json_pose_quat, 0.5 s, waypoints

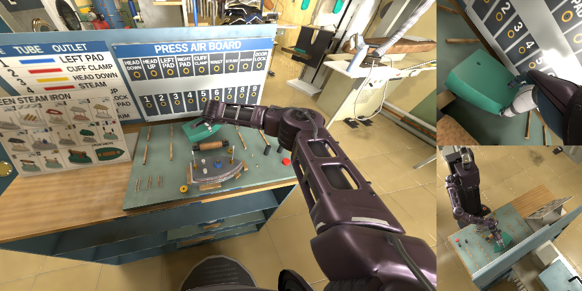R 661 -18 81, 15 -10 -98, 96 25 12, 68, tips 9 18 107, 18 70 106, 3 127 88, -11 93 101, -31 101 74. Base. Head -6 47. Camera 131 -10 522, 68 -7 -73, -10 -99 0
{"arm": {"position": [0.661, -0.018, 0.081], "rotation": [0.092, 0.614, 0.784, 0.006], "gripper": 0.068, "thumb": [0.009, 0.018, 0.107], "index": [0.018, 0.070, 0.106], "middle": [0.003, 0.127, 0.088], "ring": [-0.011, 0.093, 0.101], "little": [-0.031, 0.101, 0.074]}, "base": [0.000, 0.000, 0.000], "head": [-0.105, 0.821]}

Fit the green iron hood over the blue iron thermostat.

{"arm": {"position": [0.650, -0.018, 0.134], "rotation": [0.090, 0.621, 0.778, 0.009], "gripper": 0.052, "thumb": [0.009, 0.025, 0.106], "index": [0.017, 0.062, 0.105], "middle": [0.004, 0.126, 0.088], "ring": [-0.010, 0.093, 0.101]}}
